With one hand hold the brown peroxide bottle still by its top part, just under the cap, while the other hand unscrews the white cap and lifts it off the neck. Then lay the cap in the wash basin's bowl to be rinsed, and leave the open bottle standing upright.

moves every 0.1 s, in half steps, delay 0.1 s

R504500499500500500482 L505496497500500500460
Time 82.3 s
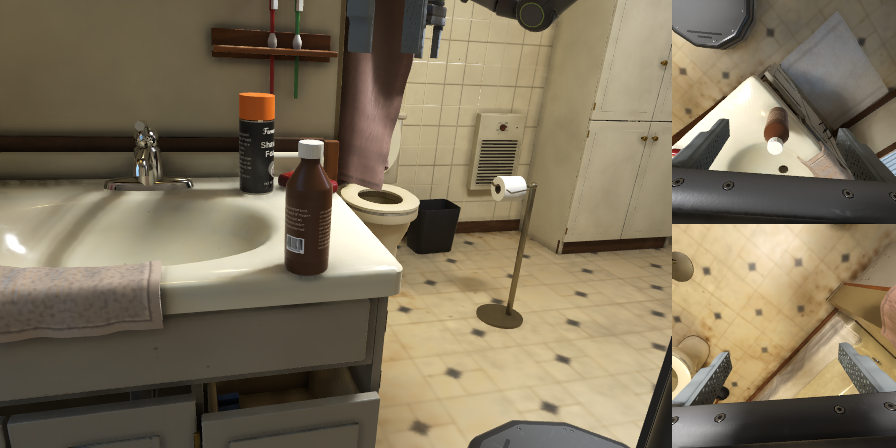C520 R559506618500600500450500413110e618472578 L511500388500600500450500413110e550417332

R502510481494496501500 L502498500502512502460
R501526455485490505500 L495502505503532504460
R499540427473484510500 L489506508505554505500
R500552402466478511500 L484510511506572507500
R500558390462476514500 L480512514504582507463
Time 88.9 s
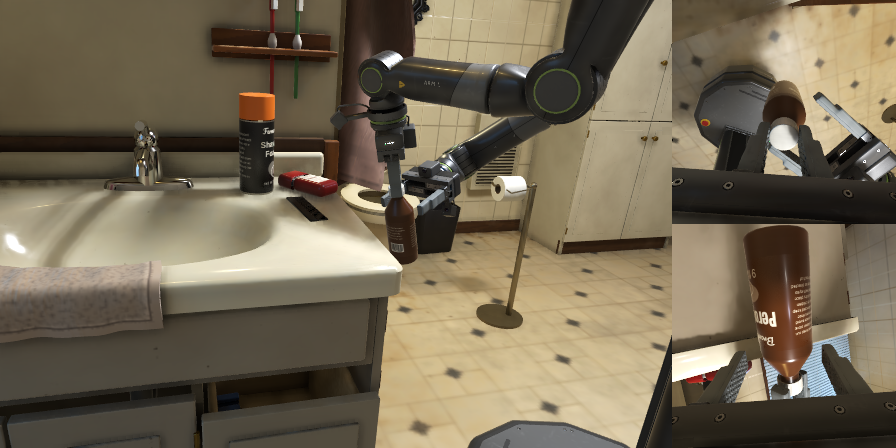C520 R532572486436526428573493433076e617506513 L531564485522597513509484598028e578507435

R493502487 L502496498
hold
hold
hold
R498498492500500500492
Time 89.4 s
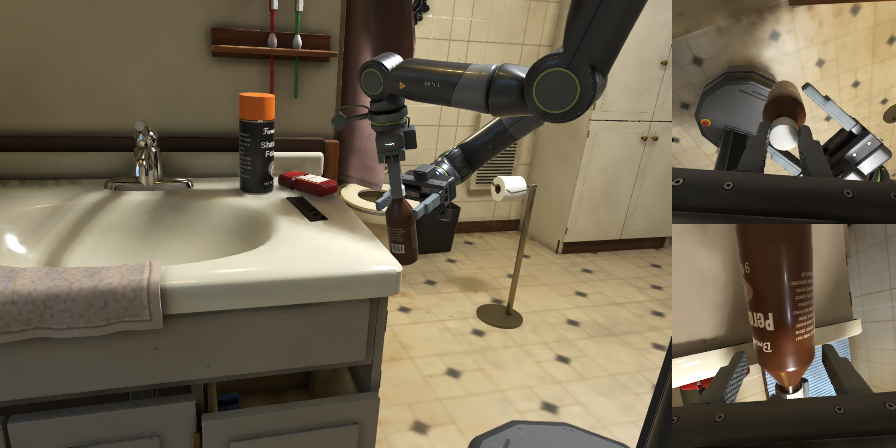C520 R531573485436526428573493433076e614505513 L531564485522597513509484598028e578507435

R495498487500500500468
R496498489
hold
hold
hold
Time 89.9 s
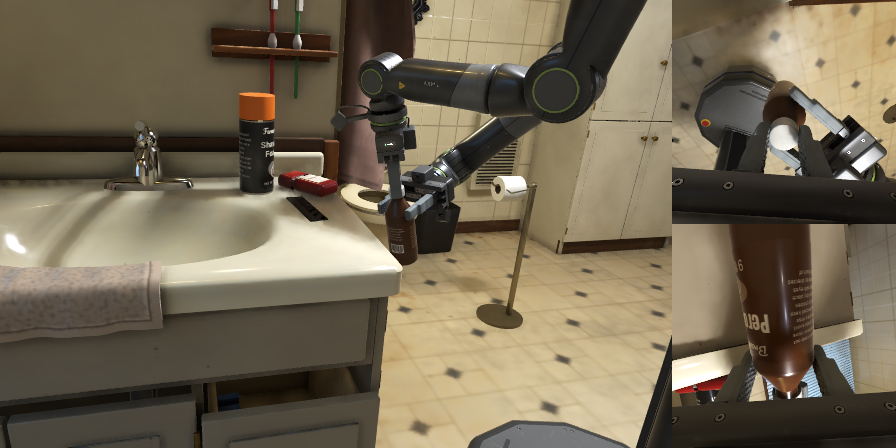C520 R529573483436526428573493433053e612504513 L531564485522597513509484598028e578507435

hold
R502498500
hold
hold
L502496500495478497500
L502494500490452492500
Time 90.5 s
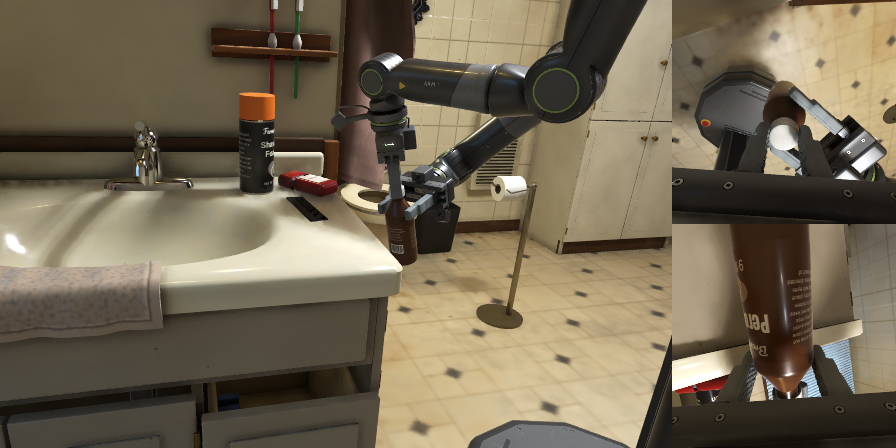C520 R529573483436526428574493433053e612503513 L531564485522597513507485599028e578507435

L502494500483424489500
L502496500479404486500
L502496500476396484500
L502494500474394485500
L502494500474394485500
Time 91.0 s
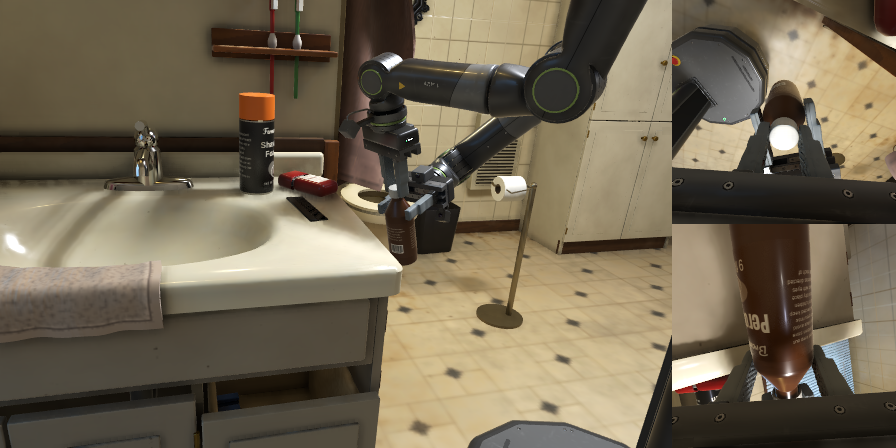C520 R529573483436526428574493433053e612503513 L531564485522596514432505573028e578507435

L502496500476394484500
L502496500476394484500
L500494498476394484500
L500494498476394484500
L502496498474394483500
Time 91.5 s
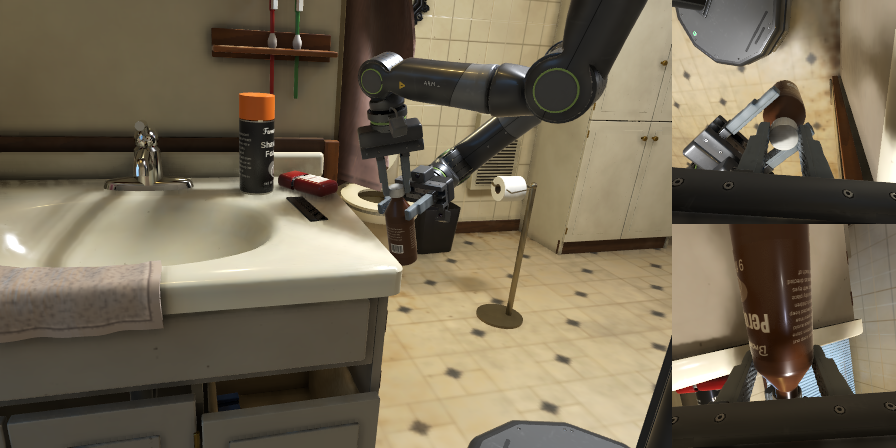C520 R529573483436526428573493433053e612503513 L530564485522597514408525468028e578507435

L502496498474394483500
L502494498476394484500
L502494498476394484500
L502494500476394484500
L502496500476394484500
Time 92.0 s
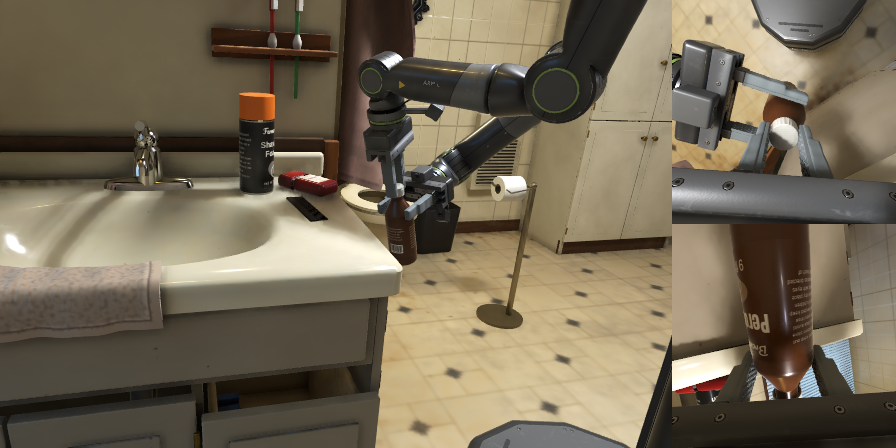C520 R529573483436526428574493433053e612503513 L530563485522597514474519405028e578507435

L502496500476394484500
L502496498476394484500
L502494498476394484500
L502494498476394484500
L502492498476394484500
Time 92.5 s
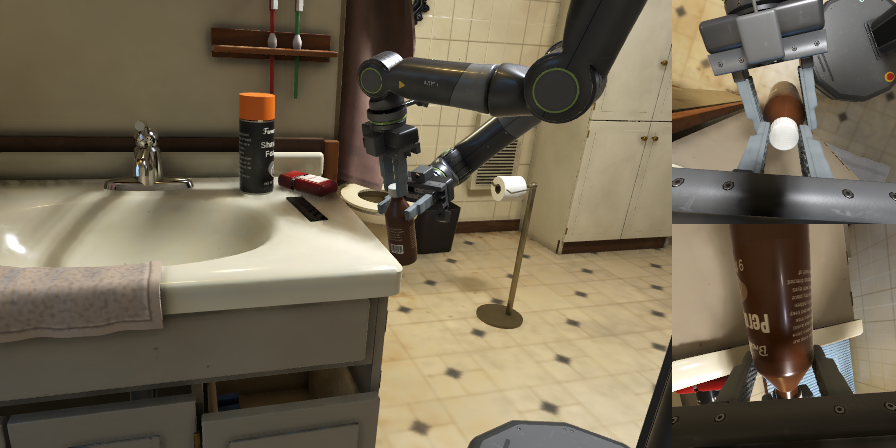C520 R529573483436526428573493433053e612503513 L530563485522597514575493434028e578507435

L502492498474394483500
L502490498474394483500
L502488498476394484500
L502488498479400486500
L504494497486438491500
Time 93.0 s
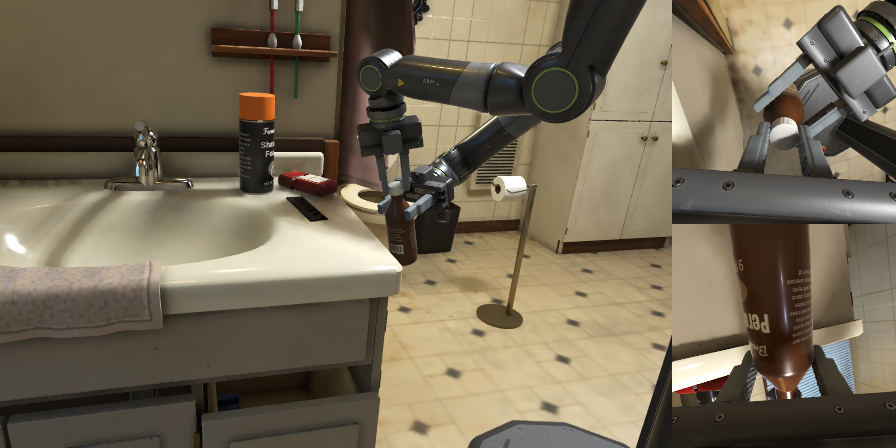C520 R530573483436526428573493432053e612503513 L530562485522597514595475521028e578507434

hold
hold
L502500500500500500500
hold
L500496500
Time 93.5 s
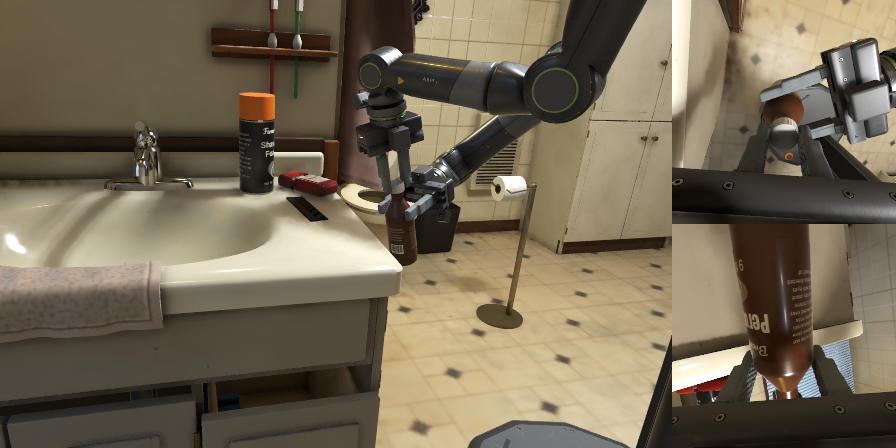C520 R529573483436526428573493433053e612503513 L530562485523596514588474538028e578507435

L500482498
L495466495
L479462486498502498500
L456464476497506496500
L432464465495508497500
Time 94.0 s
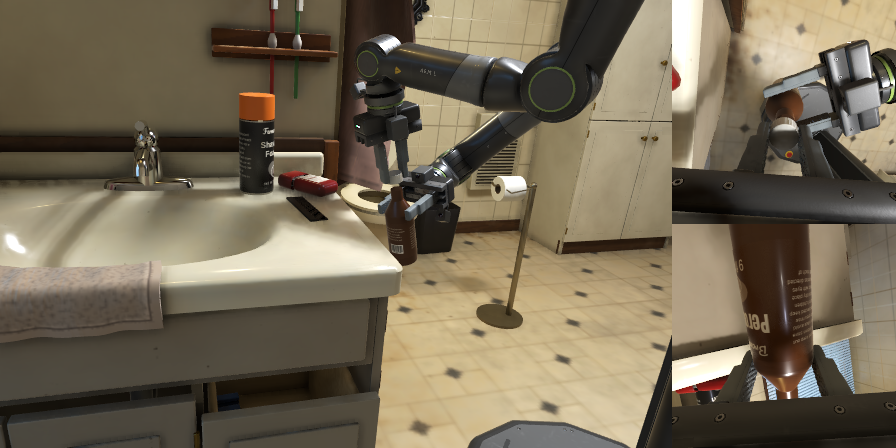C520 R529573483436526428573493433053e612503513 L525554482524596512589473537028e572506433

L411464455494506501500
L402464451493502504500
L402464449491498506500
L403462446491494506500
L405462446491492506500
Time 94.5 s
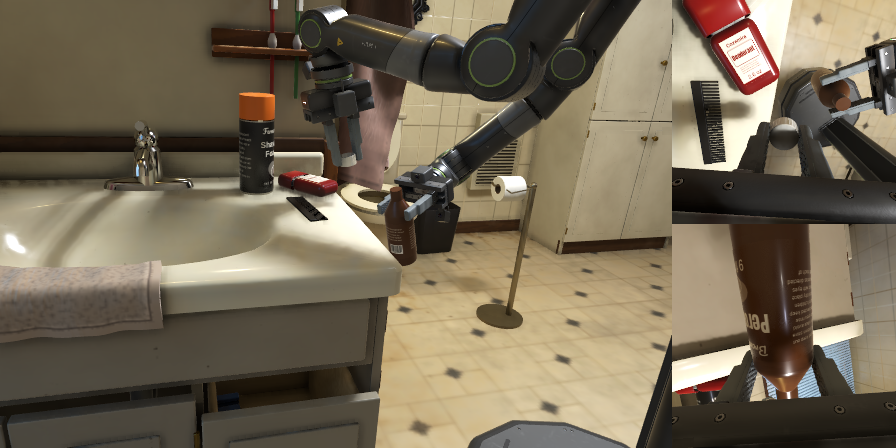C520 R529573483436526428573493433053e612503513 L498544468522598505590478538028e547499425

L405462446489490508500
L405460446489488508500
L407458443491486508500
L406456442492484510500
L408456441490482512500
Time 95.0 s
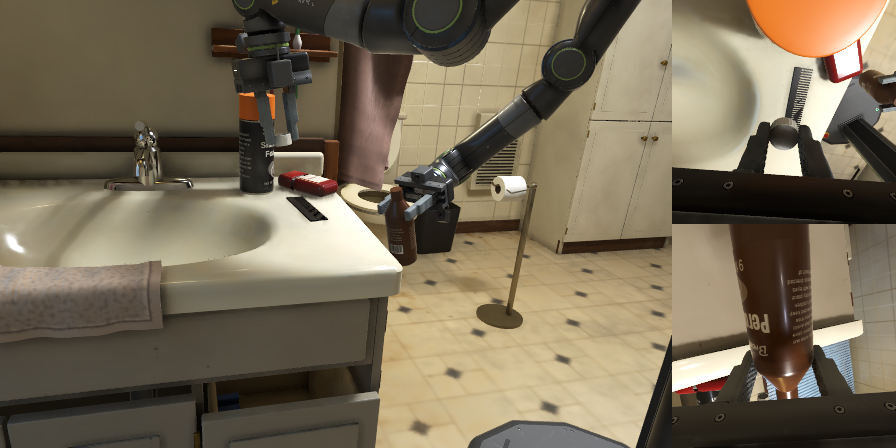C520 R529573483436526428573493432053e612503513 L471534453515599498585488551028e528485419

L411454443491480514500
L413452442493480516500
L412450440495480515500
L414448440495478517500
L414446440494478522500
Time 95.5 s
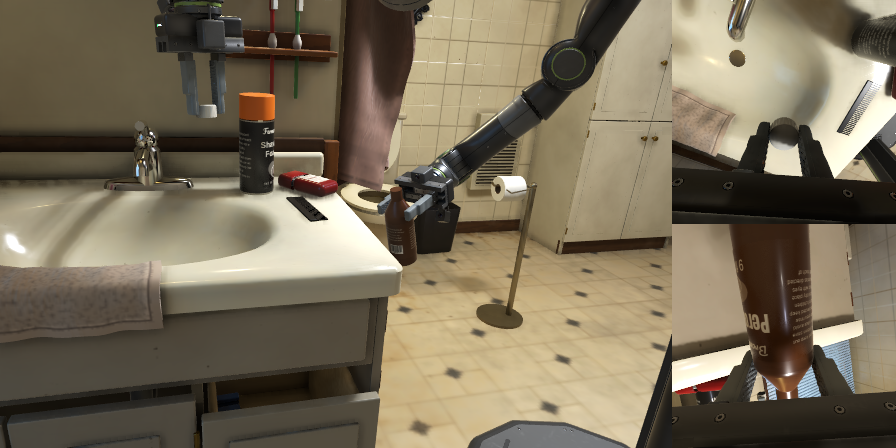C520 R529573483436526428573493433053e612504513 L448523438504600494576501565028e514468415

L416446440497480525500
L421446443499480525500
L437454450499484523500
L456464464498490519500
L480480482498494511500
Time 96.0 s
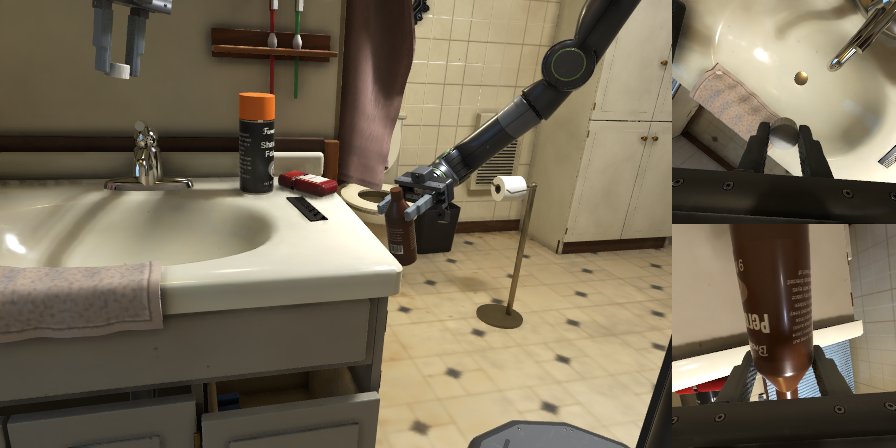C520 R529573483436526428573493433053e612504513 L426510422485598491561517578028e507453413

L497490496
L506496501
hold
hold
R504498499e493500504 L510500500
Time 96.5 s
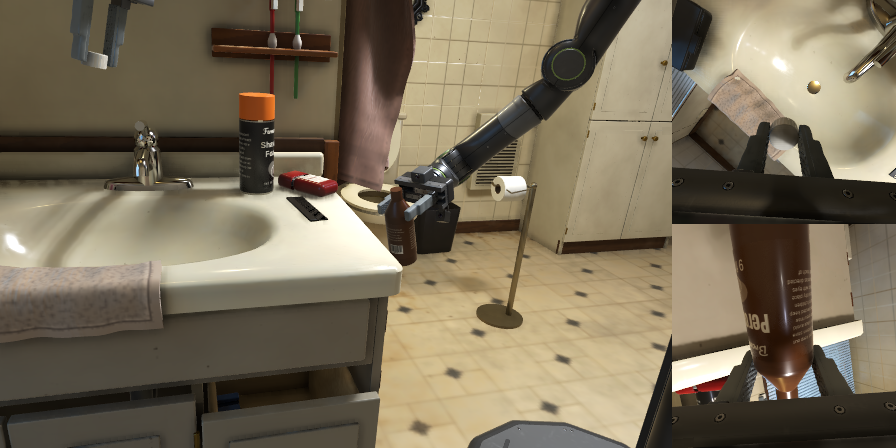C520 R529573483436526428573493433053e612504513 L423509421482598490559519578028e506451414

R504506499e493508504 L510508500e499508504
R504514501e493516504 L508516500e499514504
R502520502e495524503 L506522501e497518507
R502528502e495532503 L506528501e497524507
R504536499e491536506 L506536501e497530507
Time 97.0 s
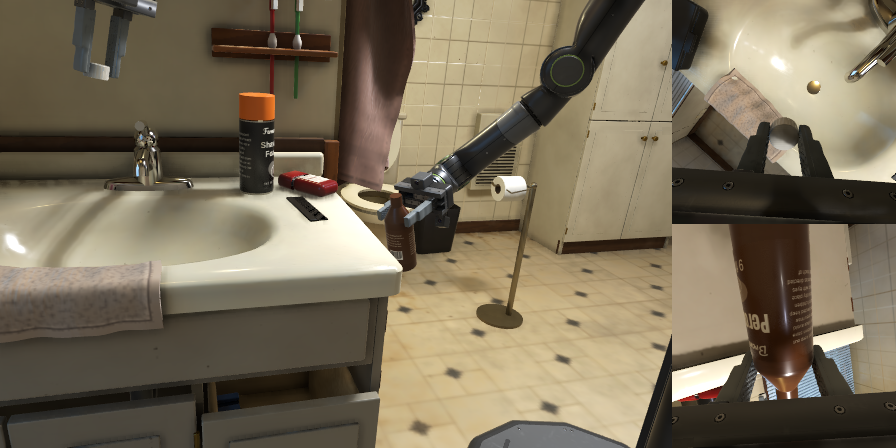C520 R529578483436526428573493433053e612510513 L423514421482598490559519578028e506458413

R504542499e478530513 L506542501e498532509
R502548502e450514526 L508548500e498532511
R502546502e458518523 L508546500e498532509
R504538501e495538503 L506538501e497534507
R506536499e493536504 L506536501e497532507
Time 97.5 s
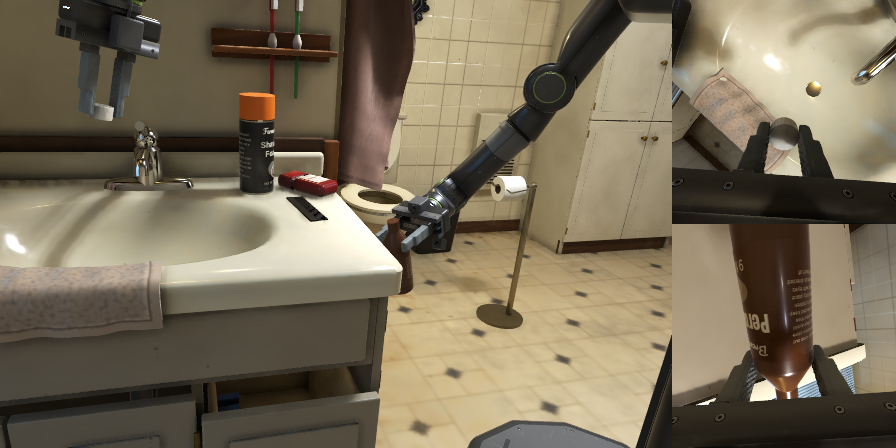C520 R529592483436526428573493432053e607518516 L423527421482598490559519578028e506469414

R506532499e500540500 L510532498e497532507
R502532502e498540500 L508534500e497532507
R504536501e493538504 L508538500e497532507
R502536502e483532508 L506540501e498532509
R504536501e496538503 L506536501e497532507
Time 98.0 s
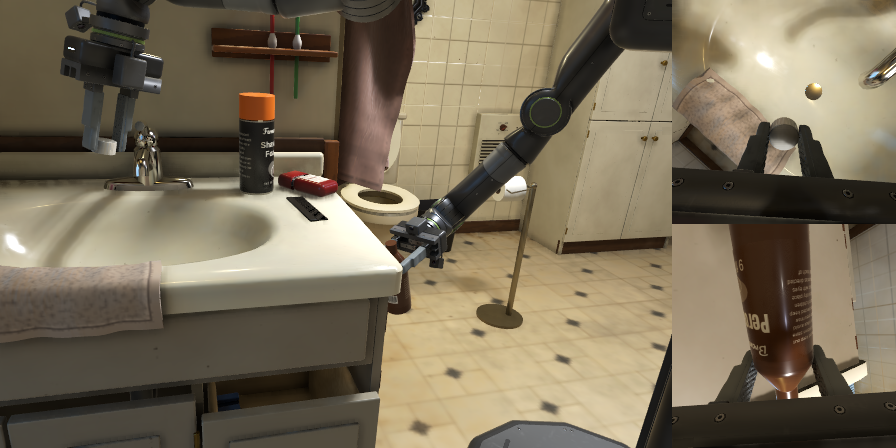C520 R529604483436526428573493433053e606529516 L423540421482598490559519578028e506481414

R504536501e493536504 L506536501e497532507
R506534499e498540500 L508536500e497534507
R504532499e504542497 L508534500e497532505
R504532499e505544497 L508534500e497532505
R504536501e489534506 L506536499e497532507
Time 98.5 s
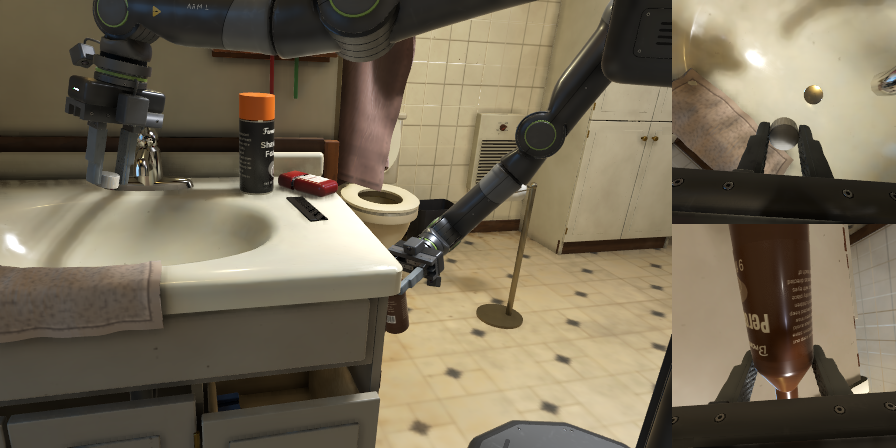C520 R529614483436526428574493433053e607541516 L423549421482598490559519578028e506492414

R504536501e496538503 L506536499e497532507
R502536502e493536504 L506538501e497532507
R504534499e500540500 L508536500e497534507
R502534500e495536503 L508536500e497534507
R504536499e491534504 L506536501e497534507
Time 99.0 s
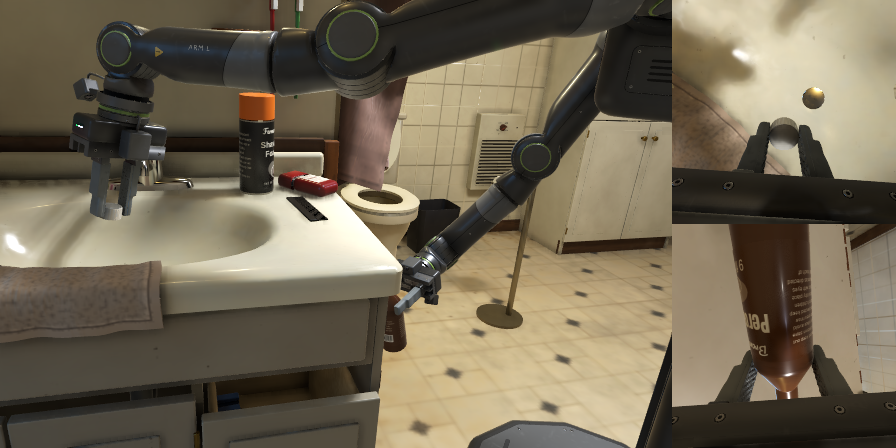C520 R529625483436526428574493433053e606552516 L423561421482598490559519578028e506503414

R502536502e491536504 L506538501e497532507
R504536501e502542500 L506536501e497534507
R504536501e496538503 L506538501e497534505
R504534499e502542500 L508536498e499534504
R504534501e505544497 L506536501e499534504
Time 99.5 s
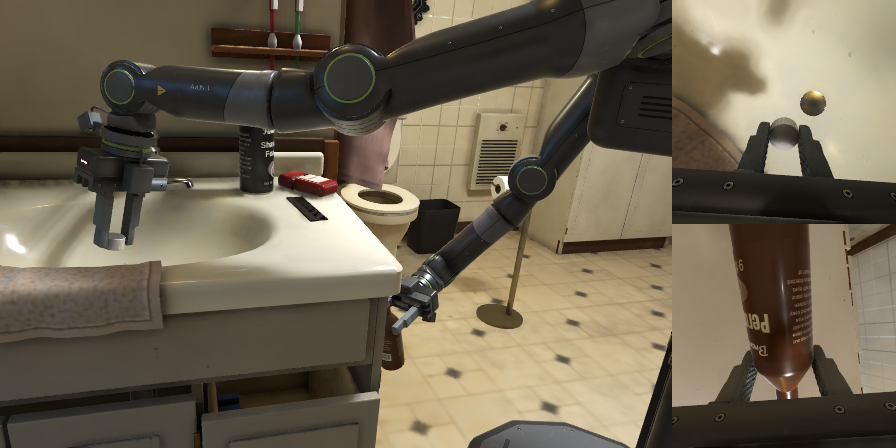C520 R529637483436526428573493433053e606564516 L423572421482598490559519578028e506515414

R504536499e498540500 L506536501e497534505
R502536502e491536504 L506538501e497534507
R502536502e491536504 L506538501e497534505
R504534501e505544497 L506534501e499534504
R504528499e528556486 L506528499e498534502
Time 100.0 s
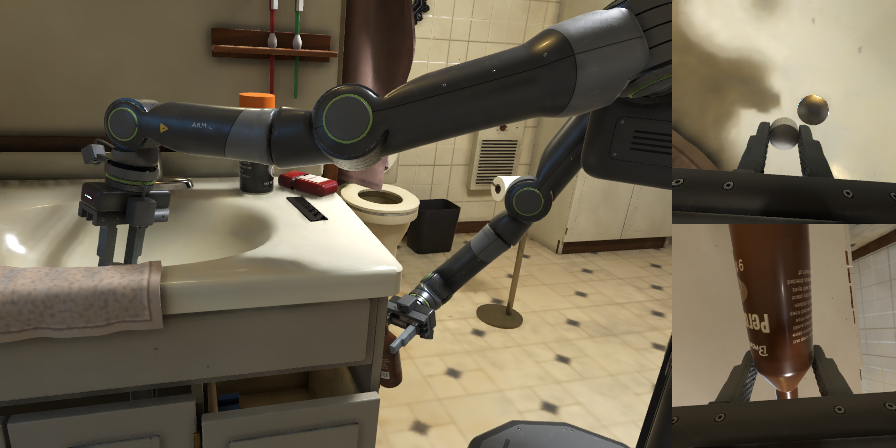C520 R529648483436526428574493433053e607576516 L423584421482598490559519578028e506526414

R504520499e533554481 L506520499e498530500
R504510499e514530491 L506512499e498518502
R502502500e496508501 L506506501e497502505
L506500501
R504498501
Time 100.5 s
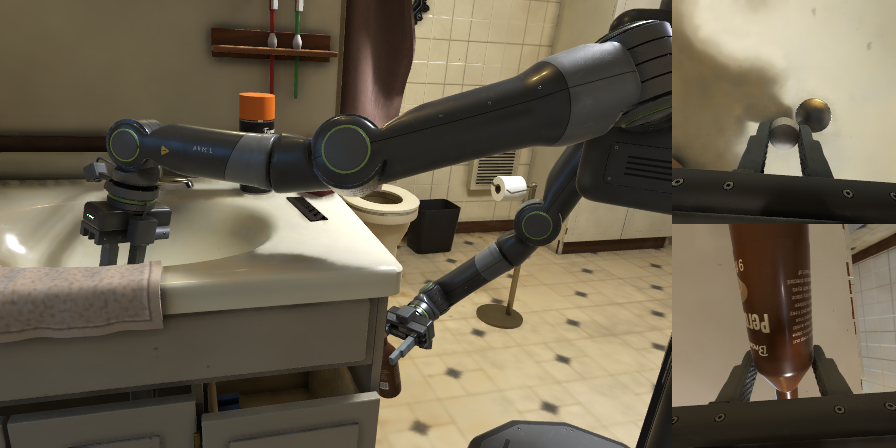C520 R529653483436526428573493433053e612584513 L423588421482598490559519578028e506531414

hold
hold
hold
L506512501
L506522501
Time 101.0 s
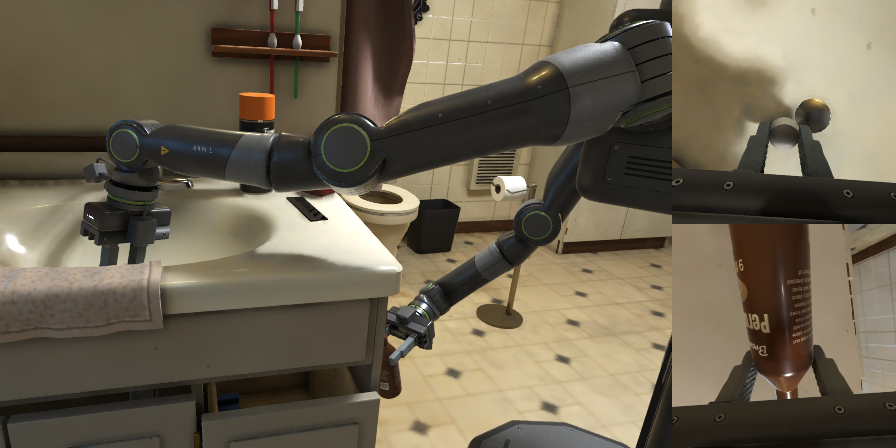C520 R529653483436526428573493433053e612584513 L423590421482598490559518579028e506531414

L506518501
L506512499500500502514
hold
hold
hold
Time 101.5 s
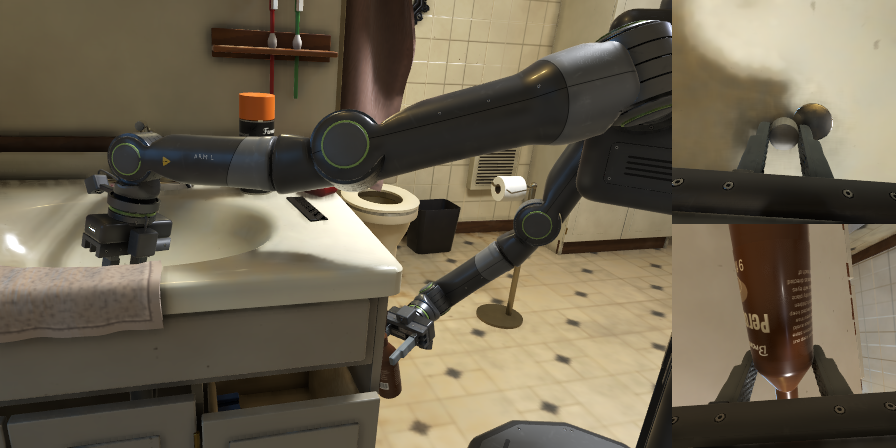C520 R529653483436526428573493432053e612584513 L423593421482598491559519579029e506530415

hold
hold
hold
hold
hold
hold
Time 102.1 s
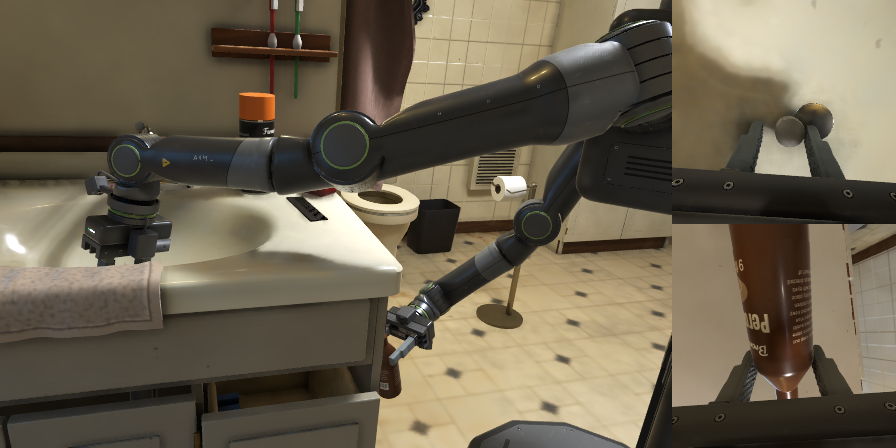C520 R529653483436526428573493433053e612584513 L423593421482598490559519579042e506531415

R502492500e493492504 L508492500
R502484500e493486504 L508484500e499482504
R502476500e493478504 L508476500e497472507
R504470499e495470503 L508470500e497464507
R504462501e495464503 L508464498e497458507
R504456501e496458503 L508456498e497454505
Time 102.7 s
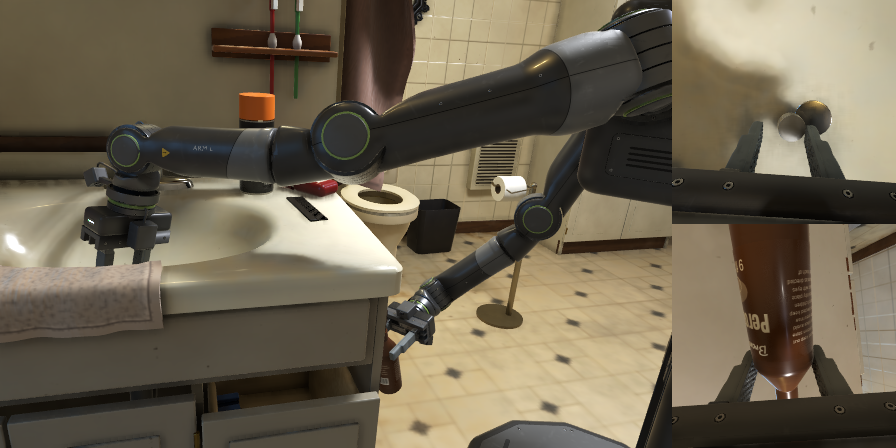C520 R529647483436526428573493432053e612578513 L423587421482598490559519579042e506525415

R504450501e504460499 L508448500e499452504
R502442500e513464491 L508444500e498454502
R502444500e507462494 L508448500e498452502
R502450500e498458500 L508452500e497450505
R502456500e493456506 L506454501e497450507
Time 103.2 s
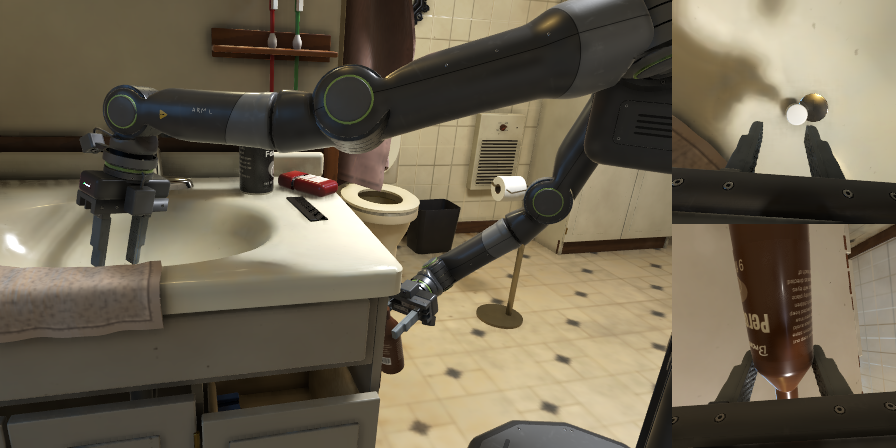C520 R529633483436526428573493432053e615567511 L423574421482598490559519579042e506514414

R502456500e493456504 L506456501e497450507
R502454502e495456503 L506454501e497450507
R504454501e496458503 L508452500e497450507
R504456501e493456506 L508456500e497450507
R502456500e493456506 L508456498e497450507
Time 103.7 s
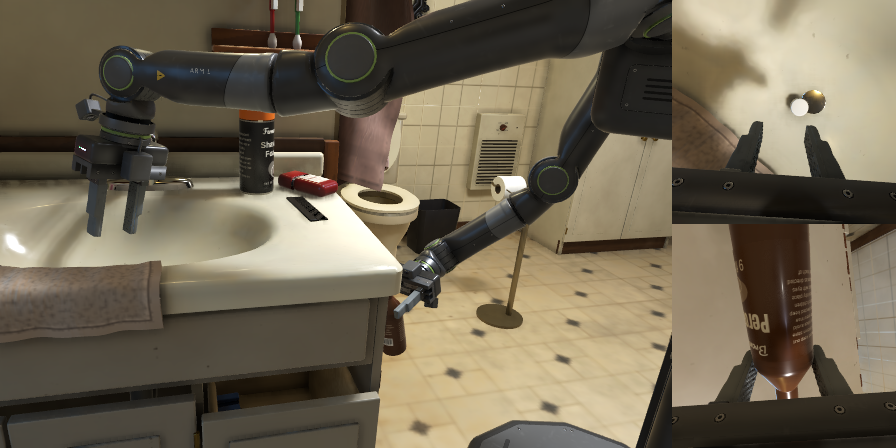C520 R529623483436526428573493432053e615556511 L423563421482598490559519579042e506502414

R502456500e491456504 L508456500e497450507
R502454500e495456503 L506454501e497450507
R502454502e493456504 L508456500e497450507
R504454501e495456503 L508454500e497450507
R504456501e491454506 L508456500e497450507
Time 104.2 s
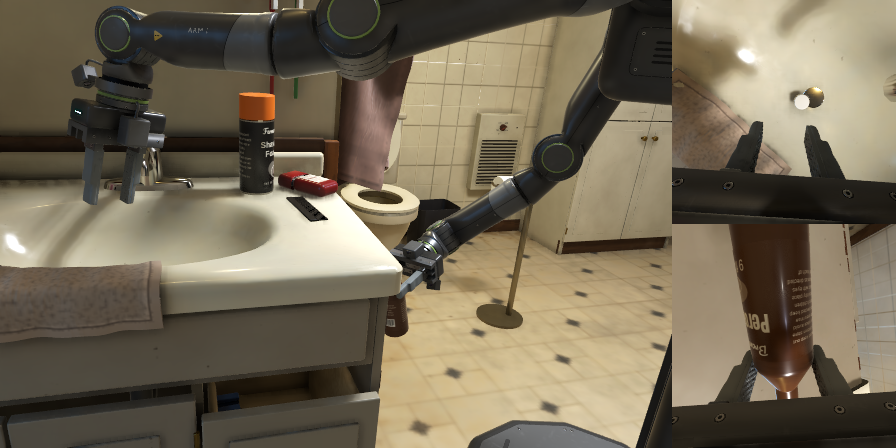C520 R529612483436526428573493432053e615544511 L423552421482598490559519579042e506491414

R504454499e493456504 L508454500e497448507
R502452500e495456503 L508452500e497448507
R504452499e496456503 L508452500e497448507
R502452502e495456503 L508454498e497448507
R502456500e489454506 L508458498e497448507
